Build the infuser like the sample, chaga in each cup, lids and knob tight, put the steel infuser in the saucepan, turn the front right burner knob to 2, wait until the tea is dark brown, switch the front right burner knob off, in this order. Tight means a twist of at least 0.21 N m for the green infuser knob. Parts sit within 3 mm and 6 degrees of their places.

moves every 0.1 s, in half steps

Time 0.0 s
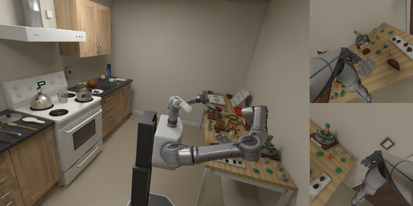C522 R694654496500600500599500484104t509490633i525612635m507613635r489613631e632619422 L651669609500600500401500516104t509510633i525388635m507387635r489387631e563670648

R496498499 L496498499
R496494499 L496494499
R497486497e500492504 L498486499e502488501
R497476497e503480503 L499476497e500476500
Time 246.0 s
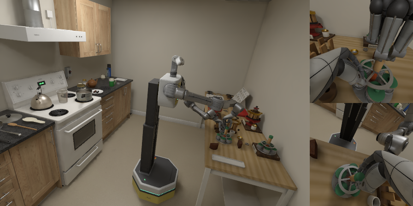C522 R702695613521596483425526560025t515529634i525569635m506571635r489544569e640618568 L702718626503576435400501496000t519456618i520444621m507451568r489453560e624683731

R498500501t503531489r500500497 Lt499498501
Rt503530489r500500497 Lt499498501
Rt503531489r500501497 Lt499498501
R496500501t503531489r500501497 Lt499498501
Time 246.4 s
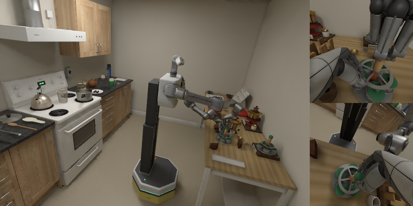C522 R702695613521596484425526560025t515529634i526569635m506571635r489544565e640618568 L702718626503576435400501496000t519456618i520444621m507451568r489453560e624683731

Rt503531489r500501497 Lt499498501
Rt503535486i497484494m500482492r500501497 Lt499498501
R496502501t504539484i497482494m500480491 Lt499498501
Rt505543481i497480493m500478490r500501498 Lt499498501
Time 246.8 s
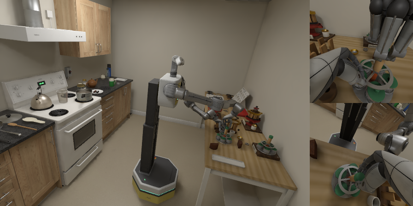C522 R701695614521596483425527560025t515528634i525568635m506570635r489546561e640618568 L702718626503576435400501496000t519456618i520444621m507451568r489453560e624683731

Rt505543481 Lt499498501
R496504501500510500500t505543481 Lt499498501
R497506503500536500500t505543481i497482493 Lt499498501
R499508502500554500500t505544480 Lt499498501
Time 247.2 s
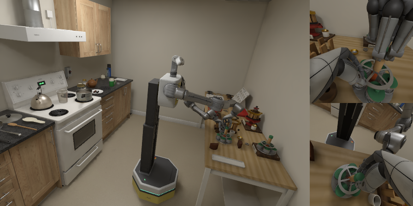C522 R701695614520596482429527565025t515528634i526567635m507570635r489546560e640619566 L702718626503576435400501496000t519456618i520444621m507451568r489453560e624683731

R501508502500558500500t505544480e497502476 Lt499498501
R501508502501560502500t505544480m499479490e492498471 Lt499498501
R502508501500564500500t505544480e493498469 Lt499498501
R502508501500568500500t505544480e493498467 Lt499498501
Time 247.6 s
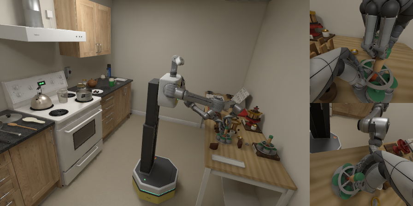C522 R702695614508596475470527592025t515528634i526567635m508570635r489546560e639617559 L702718626503576435400501496000t519456618i520444621m507451568r489453560e624683731

R502508499500568500500t505544480e490494465 Lt499498501
R504508499500568500500t505544480e494492472 Lt499498501
R504508499500570500500t505544480e492490473 Lt499498501
R503508497500570500500t505544480e493488475 Lt499498501
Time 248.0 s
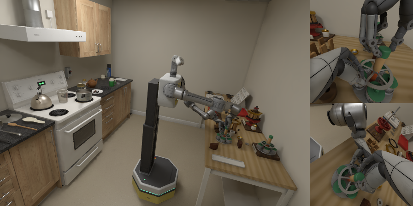C522 R702695614495596474519527594025t515528634i527567635m508570635r489546560e637615552 L702718626503576435400501496000t519456618i520444621m507451568r489453560e624683731

R503508497500570500500t505544480e495484481 Lt499498501
R503508497500570500500t505544480 Lt499498501
R503508495501568502500t505544480 Lt499498501
R503508495501568502500t505544480 Lt499498501
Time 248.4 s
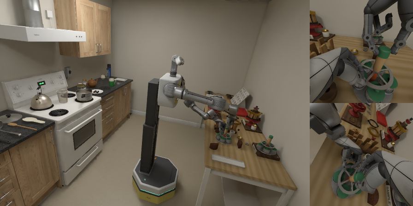C522 R703695614482597481563526573025t515528634i527567635m508570635r489546560e636611548 L702718626503576435400501496000t519456618i520444621m507451568r489453560e624683730

R502508493498570501500t505544480 Lt499498501
R502508493498570501500t505544480e500500500 Lt499498501
R502508493500570500500t505544480e501506502 Lt499498501
R502508491500570500500t505544480e501510504 Lt499498501
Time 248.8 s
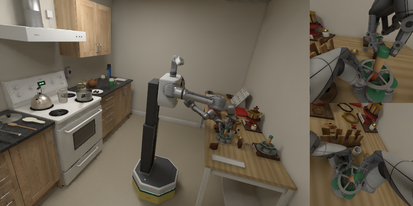C522 R703695614475597492591526532025t515528634i527567635m508570635r489546560e635611547 L702718626503576435400501496000t519456618i520444621m507451568r489453560e624683731

R500508492499570502500t505544480e503512512 Lt499498501
R500508492499570502500t505544480e504512515 Lt499498501
R499508490499570502500t505544480e505512517 Lt499498501
R497508490499570502500t506544480e506514521 Lt499498501
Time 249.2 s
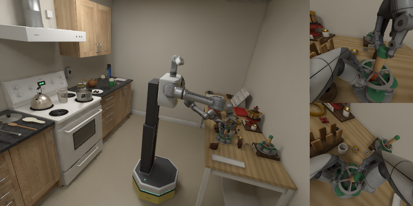C522 R703695613474596506595526482025t515528634i527567635m508570635r489546560e636612549 L702718626503576435400501496000t519456618i520444621m507451568r489453560e624683730

R497508490499570502500t506544480e506514523 Lt499498501
R497508490498560501500t506544480e506512523 Lt499498501
R498508492498534501500t506544480 Lt499498501
Rt506544480 Lt499498501
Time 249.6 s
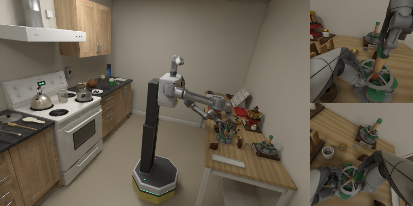C522 R703695613479597515581526447025t515528634i527567635m508570635r489546560e637614553 L702718626503576435400501496000t519456618i520444621m507451568r489453560e624683730

R498508494t506544480i496484494 Lt499498501
Rt506544480 Lt499498501
R498508494501512502500t506544480 Lt499498501
R496508493501538502500t506544480 Lt499498501
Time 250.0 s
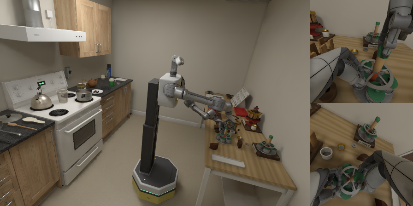C522 R703695613479597516579526445025t515528634i526567635m508570635r489546560e637614553 L702718626503576435400501496000t519456618i520444621m507451568r489453560e624683730

R495508491501548502500t506544479 Lt499498501
R496508493499532502500t506544479 Lt499498501
Rt506544479 Lt499498501
Rt506544480 Lt499498501
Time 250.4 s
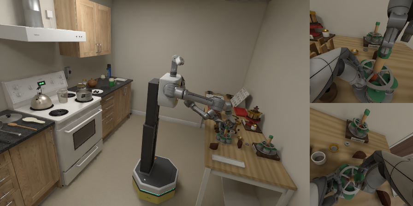C522 R703695613483597520565526429025t515528634i526567635m509570635r489546560e638615555 L702718626503576435400501496000t519456618i520444621m507451568r489453560e624683730

Rt506544480 Lt499498501
Rt507544480 Lt499498501
R498508494501504502500t507544480 Lt499498501
R496508493501524502500t507544479m497478489 Lt499498501
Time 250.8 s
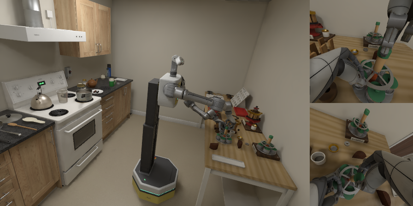C522 R703695613483597520563526427025t515528634i526567635m508570635r489546560e638615556 L702718626503576435400501496000t519456618i520444621m507451568r489453560e624683730

R493508491501550502500t507544480e506508523 Lt499498501
R496508493501544502500t507544479 Lt499498501
R496508493t507544480 Lt499498501
Rt507544480 Lt499498501
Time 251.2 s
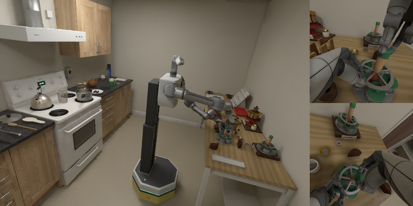C522 R703696612489596524546526415025t515528634i526567635m507570635r489546560e638616558 L702718626503576435400501496000t519455618i520444621m507451568r489453560e624683730

Rt507544480 Lt499498501
R496508493499506502500t507544480 Lt499498501
R496508493499526502500t507544480 Lt499498501
R494508493501550504500t507544480 Lt499498501
R494508493501544504500t507544480m500480491 Lt499498501
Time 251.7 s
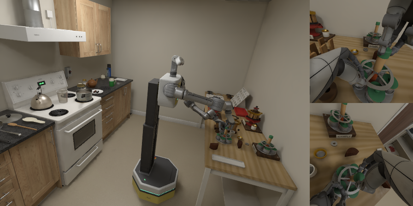C522 R702696612493596526531527409024t515528634i526568635m506569634r489546560e639617560 L702718626503576435400501496000t519455618i520444621m507451568r489453560e624683731

Rt507544480 Lt499499501
Rt507544480 Lt499499501
Rt507544480 Lt499499501
R499508496500506500500t507544479 Lt499499501
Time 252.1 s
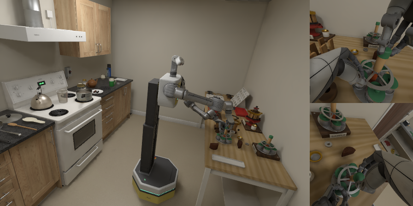C522 R702696612494596526524527406024t515528634i527568635m507569635r489546560e639618561 L702718626503576435400501496000t519455618i520444621m507451568r489453560e624683730

R498508494500526500500t507545479 Lt499499501
R496508495501550502500t507544479i496482493 Lt499499501
R496508495501544502500t507545479e502510520 Lt499499501
Rt507545479e501506510 Lt499498501
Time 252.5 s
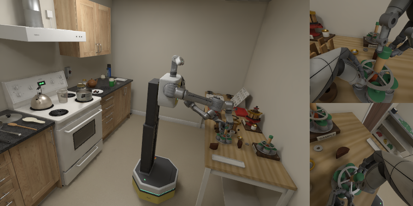C522 R702695612501597526500526403025t515527634i526567635m508569635r489546560e639619564 L702718626503576435400501496000t519455618i520444621m507451568r489453560e624683730

Rt507545479i496484494 Lt499498501
Rt507545479 Lt499499501
R499508496501506502500t507545479 Lt499499501
R497508497502526501500t507545479 Lt499499501
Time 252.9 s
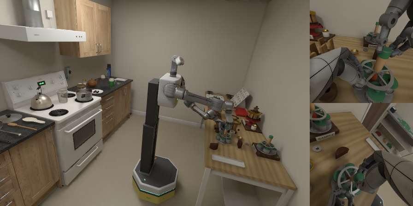C522 R702696612501597526499526403025t515527634i525567635m508569635r489546560e639619564 L702718626503576435400501496000t519455618i520444621m507451568r489453560e624683730

R495508497502550501500t507545479 Lt499499501
R495508497501544502500t507545479m497479490 Lt499499501
R497510497501522504500t507545479 Lt499498501
Rt507545479 Lt499498501
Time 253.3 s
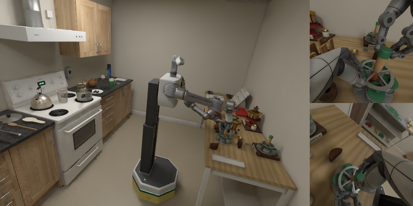C522 R702695612507596526476527407024t515528634i525567635m506569635r489546560e640621567 L702718626503576435400501496000t519455618i520444621m507451568r489453560e624683731

Rt507545479 Lt499498501
Rt508548477i497483494m500478489e502498506 Lt499499501
Rt508550474i497481493m500477488e504478507 Lt499499501
Rt508551473i497481492e508458512 Lt499499501
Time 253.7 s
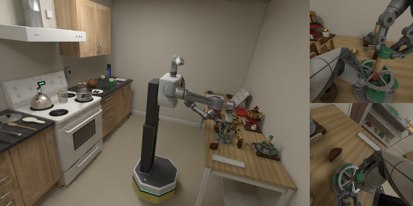C522 R702695612507596526476527407024t515528634i526567635m504569635r489546560e640618567 L702718626503576435400501496000t519455618i520444621m507451568r489453560e624683731

R495510497t508551473m500476487e510448522 Lt499498501
Rt508550473i496480492m501477488e507444525 Lt499498501
Rt508550474e507448531 Lt499498501
R495510495501516502500t508550474e504468528 Lt499499501
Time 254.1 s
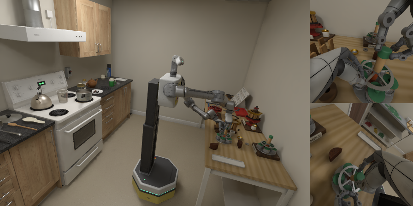C522 R702695613508596526474527407021t515529633i526568635m499564633r489546560e642605572 L702718626503576435400501496000t519455618i520444621m507451568r489453560e624683730

R491512496499534502500t508549473i496478491m506483491e504480536 Lt499499501
R491512496499544504500t507550473e501448585 Lt499499501
R493512496501552502500t507550474i495477491e496432619 Lt499499501
R499508496500548500500t507550475i494478491m501482491e493464608 Lt499499501
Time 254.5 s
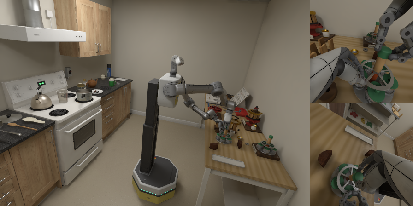C522 R700695613515596523446527420022t515528634i528568635m505565633r489546560e642593588 L702718626503576435400501496000t519455618i520444621m507451568r489453560e624683730

R502508493498528501500t507550475e493496558 Lt499499501
Rt507550475 Lt499499501
R503510489t507549475i495474489m504490495 Lt499498501
Rt507549474m504491495 Lt499497501
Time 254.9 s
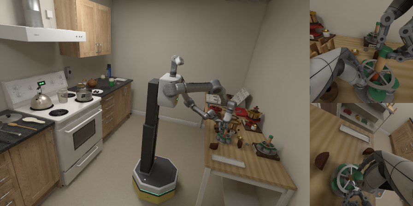C522 R700695613516596521441527424019t515530634i527570635m503559631r489546560e641590595 L702718627503576435400501496000t519456618i521445620m507451568r489453560e624683730

Rt507548475i495475490m503488493 Lt499498501
Rt506547475m501487492 Lt499498501
R506508490500500500500t503531489i495485495m501492496 Lt499498501
R504504493502490499500t500505499i500497499m499498499 Lt499497501
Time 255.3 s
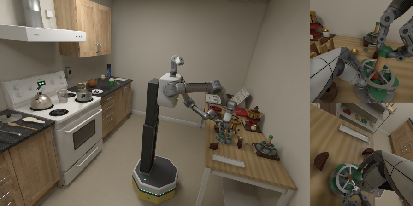C522 R700695613516596521442526423019t515530633i527571635m506560632r489546560e641591595 L702718626503576435400501496000t519456619i521445620m507451568r489453560e624683730

R503502495499486498500t500499500i502500500m499500500 Lt499497501
R501502496499492498500i501500500m499501500 Lt499497501
Rt500500499i501500500m499502501 Lt499497501
R501500498i500501500m499502501 Lt499497501
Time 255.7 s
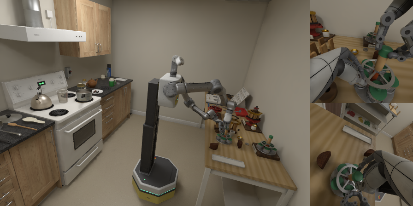C522 R700695612515596522446527420023t515527633i529572635m505561632r489546560e641589594 L702718626503576435400501496000t519457619i521445620m507451568r489453560e624683731

R501500498t500498500i500504500m499505501 Lt499497501
R503502495t499495500i499508500m500514502r500498505 Lt499497501
R504502493t499492501i498509500m502520503r500497507 Lt499497501
Rt499495501i497504500m502513502r500498508 Lt499497501
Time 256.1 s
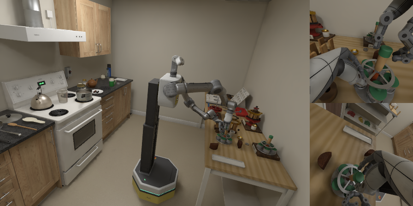C522 R701696612515596522446527420039t514522634i528580636m505575634r489544564e641590594 L702718626503576435400501496000t519457619i521445620m507451568r489453560e624683731

R499500496498486501500t500499501i498500500m502505501r500499506 Lt499497501
R501500496497454503500 Lt499497501
R503498497495426504500r500500502e504500470 Lt499497500
R504498499492410502500e504500447 Lt499497500
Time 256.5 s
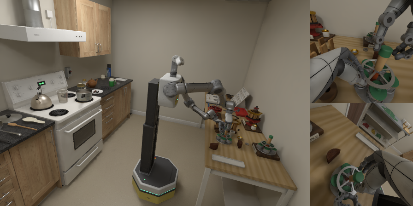C522 R702695611504597522481523404043t514521634i526580636m507580635r489543570e641589591 L702718626503576435400501496000t519457619i521445620m507451568r489453560e624683731

R504500501494402500500r500500501e506508432 Lt499497501
R505500503493398498500e503514420 Lt499497501
R503500503495398495500 Lt499497501
R501500504496400495500 Lt499497501
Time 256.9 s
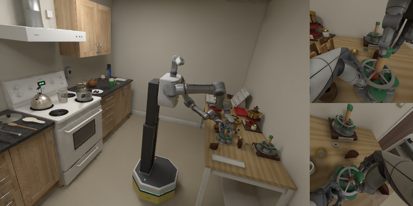C522 R702696612490599514553517417042t514521634i526580636m507580635r489543571e641589577 L702718626503576435400501496000t519457618i521446620m507451568r489453560e624683731

R499500504496400493500 Lt499497501
R499500502498398492500 Lt499497501
R498500501498398492500e488486441 Lt499497501
R498500499500398492500 Lt499497501
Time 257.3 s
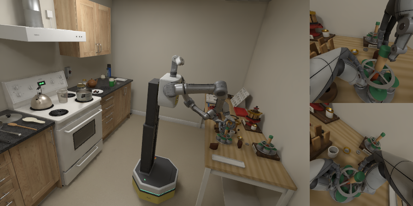C522 R702695612489599503594512468042t514521634i526580636m507580635r489543571e639585566 L702718626503576435400501496000t519457618i521446620m507451568r489453560e624683731

R496500501502398493500 Lt499497501
R496500499504398493500e487514437 Lt499497501
R497502497506398492500 Lt499497501
R497500497507398494500 Lt499497501
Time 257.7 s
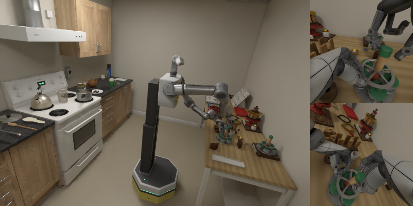C522 R702696613496600496585506552042t514521634i526580636m507580635r489543571e636586553 L702718626503576435400501496000t519457619i521446620m507451568r489453560e624683731

R499500496507400494500 Lt499497501
R499500496509400495500e507524509 Lt499497501
R499500496508414498500 Lt499497501
R498500494504454501500 Lt499497501
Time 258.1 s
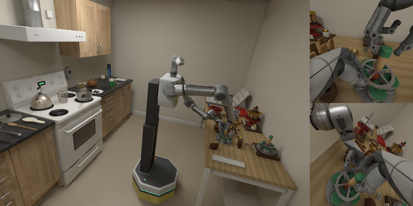C522 R702696612501600499535500594042t514521634i526580636m507580635r489543571e637590554 L702718626503576435400501496000t519457619i521446620m507451568r489453560e624683731

Lt499497501
R499500498 Lt499497501
Lt499497501
R499500498500500500500 Lt499497501
Lt499497501
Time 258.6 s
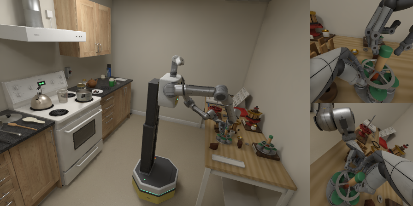C522 R702696612500600500534500594042t514521634i526580636m507580635r489543571e637590554 L702718626503576435400501496000t519457619i521446620m507451568r489453560e624683731

R500500500e499518490 Lt499497501
Re495532476 Lt499497501
R499500498e494540471 Lt499497501
Re491542469 Lt499497501
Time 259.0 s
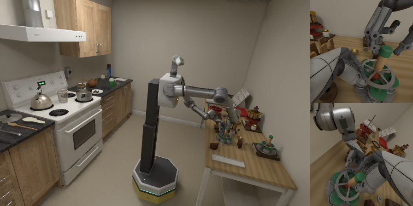C522 R702696612500600500534500594042t514521634i526580636m507580635r489543571e637595550 L702718626503576435400501496000t519457619i521446620m507451568r489453560e624683731

Re492544471 Lt499497501
Re493548475 Lt499497501
Re492552477 Lt499497501e498502494
Re493554481 Lt499497501
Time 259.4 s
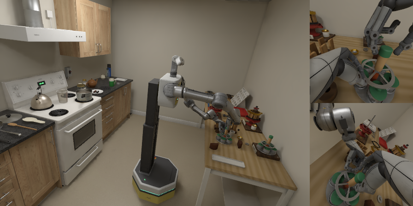C522 R702696613500600500534500594042t514521634i526580636m507580635r489543571e635605544 L702718626503576435400501496000t519457619i521446620m507451568r489453560e624683731

Re489554482 Lt499497501
Re490558486 Lt499497501
Re489560489 Lt499497501
Re485562490 Lt499497501
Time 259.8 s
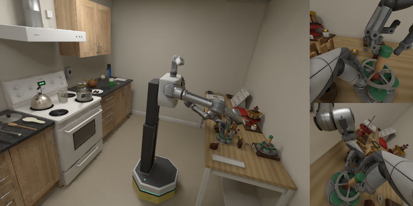C522 R702696612500600500534500594042t514521634i526580636m507580635r489543571e632616540 L702718626503576435400501496000t519457619i521446620m507451568r489453560e624683731

Re484564494 Lt499497501
Re486564502 Lt499497501
Re485564506 Lt499497501
Re484566511 Lt499497501
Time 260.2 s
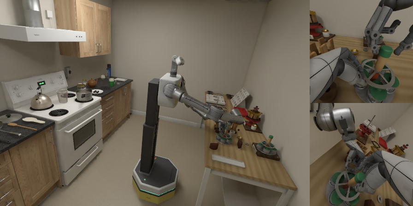C522 R702696612500600500534500594042t514521634i526580636m507580635r489543571e628629539 L702718626503576435400501496000t519457619i521446620m507451568r489453560e624683731

Re483568515 Lt499497501
Re485566521 Lt499497501
Lt499497501
Re499516511 Lt499497501
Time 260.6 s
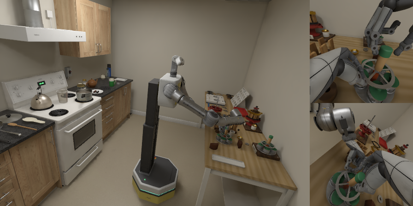C522 R702696612500600500534500594042t514521634i526580636m507580635r489543571e625641542 L702718626503576435400501496000t519457619i521446620m507451568r489453560e624683731

Lt499497501
R499500498 Lt499497501
Lt499497501
Rt501503500i499497500m500498500 Lt499497501
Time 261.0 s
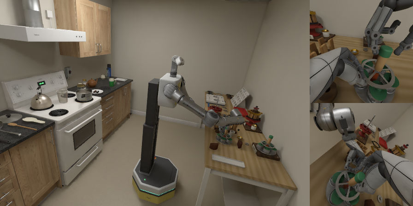C522 R702696612500600500534500594042t514521634i526580636m507580635r489543571e625642542 L702718626503576435400501496000t519457619i521446620m507451568r489453560e624683731

R502500499t501506500i499494500m500495500 Lt499497501
R502500501t501506500 Lt499497501
R502500501t501505500i500494500m500495500 Lt499497501
R502500501t501505500i500495500m500495500 Lt499497501
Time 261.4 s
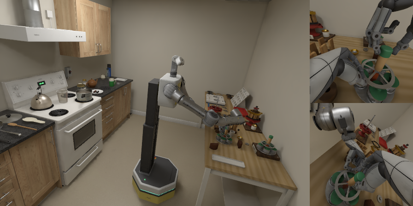C522 R702696612500600500534500594031t515527635i525573636m507574635r489543571e625642543 L702718626503576435400501496000t519457619i521446620m507451568r489453560e624683731

R502500501t500500499i500495500m500495500 Lt499497501
R502500501i500494500m500495500 Lt499497501
R502500501i500499500m500495500 Lt499497501
Rm500495500 Lt499497501
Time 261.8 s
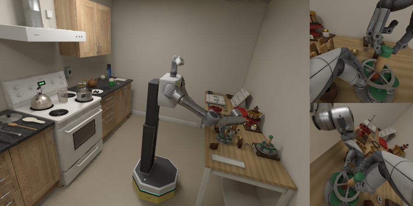C522 R703696613500600500534500594027t514525634i526569636m507568636r489543571e626642544 L702718626503576435400501496000t519457619i521446620m507451568r489453560e624683731

Rt501513498i499493498m500496498r500500499 Lt499497501
Rt503528492i498485495m500490495r500500497 Lt499497501
Rt503528491m500489494 Lt499497501
Rt503530489i498484494m499488494r500500497 Lt499497501
Rt503531489m499487494r500500497 Lt499497501
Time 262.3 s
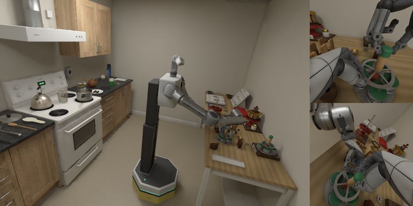C522 R703696613500600500534500594023t515528634i526568635m507567635r489543568e626642544 L702718626503576435400501496000t519457619i521446620m507451568r489453560e624683731

R498498501500502500500t503531489r500500497 Lt499497501
R498498501500510500500t503531489r500501497 Lt499497501
R500498500500518500500t503531489r500501497 Lt499497501
R500498500500520500500t503532488i497484494r500501497 Lt499497501
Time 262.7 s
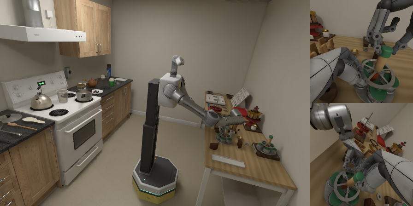C522 R703696613500600500540500592023t515528634i526567635m507567635r489544564e625642542 L702718626503576435400501496000t519457619i521446620m507451568r489453560e624683731

R500498500500520500500t504536486i496482493m499485493r500501497 Lt499497501
R500498500500522500500t505540483i496479492m499484492 Lt499497501
R500498500500520500500t505542481i496478491m499483491r500501499 Lt499497501
Rt505542481r500502499 Lt499497501
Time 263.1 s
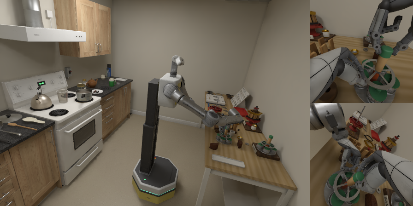C522 R703696612500600500553500585022t515529634i528567635m507566634r489545561e624641539 L702718626503576435400501496000t519457619i521446620m507451568r489453560e624683731

R501498502500504500500t505542481i494478491 Lt499497501
Rt505542481 Lt499497501
Rt505542481m499484492 Lt499497501
R500498500500504500500t505542481 Lt499497501
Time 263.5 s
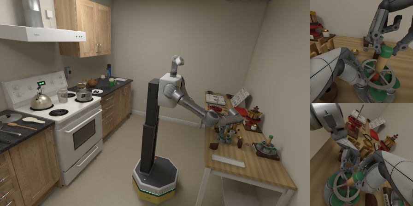C522 R703696612500600500554500584022t515529634i528567635m507566634r489547560e624641539 L702718626503576435400501496000t519457619i521446620m507451568r489453560e624683731

R500498500500514500500t505542481 Lt499497501
R500498500499524498500t505542481i494477491 Lt499497501
R502498501499528498500t506542481 Lt499497501
R502498501500526500500t506542481 Lt499497501
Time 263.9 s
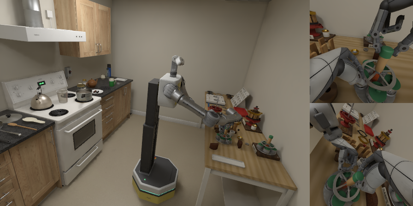C522 R703696612500600500565500576021t515529634i527568636m507564634r489547560e624639537 L702718627503576435400501496000t519457618i521445620m507451568r489453560e624683731

R502498501500516500500t506542481i495476490m499486493 Lt499497501
Rt506542481 Lt499497501
Rt506542481m499488495 Lt499497501
Rt505542481m500491496 Lt499497501
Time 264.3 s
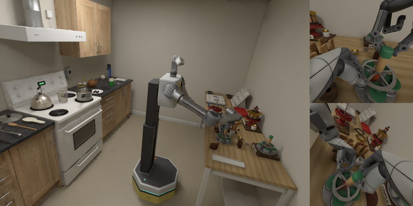C522 R703696612500600500570500572019t515529634i524569636m506561633r489547560e624638536 L702718627503576435400501496000t519457618i521445620m507451568r489453560e624683731

R500500500500500500500t505541481 Lt499497501
Rt505541481 Lt499497501
Rt505541481i498475489 Lt499497501
Rt505541481 Lt499497501
Rt503532488i499480493m499494497 Lt499497501
